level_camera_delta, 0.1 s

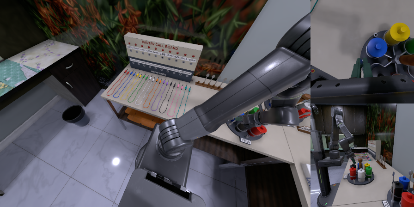R 525 595 294, -6 91 42, 99 0 15, 5. Base. Camera 699, 0 82 57, 100 0 0

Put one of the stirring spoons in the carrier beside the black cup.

R500504501500500500516 B500500500
